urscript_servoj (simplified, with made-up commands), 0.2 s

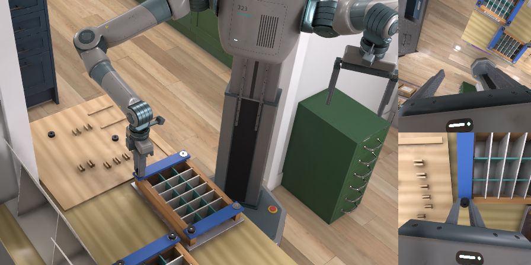R joints 63 49 -88 105 68 -77 -77, 543 -281 952, 0 0 -100, 70 71 0, 25. L joints 138 48 -120 92 -60 97 -143, 576 358 1454, 0 0 -100, 0 -100 0, 128. Torso joints 924. Base. Camera 1837 225 2320, -74 -17 -65, -28 96 7
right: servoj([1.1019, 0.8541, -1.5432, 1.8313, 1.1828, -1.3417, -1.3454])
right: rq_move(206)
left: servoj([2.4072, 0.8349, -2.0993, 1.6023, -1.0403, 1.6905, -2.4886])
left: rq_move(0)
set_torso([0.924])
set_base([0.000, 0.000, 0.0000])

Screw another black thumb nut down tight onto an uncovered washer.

right: servoj([1.0396, 0.8529, -1.4553, 1.8311, 1.1608, -1.3847, -0.6956])
right: rq_move(222)
left: servoj([2.4076, 0.8360, -2.0995, 1.6044, -1.0407, 1.6898, -2.4877])
set_base([0.000, 0.000, -0.0003])
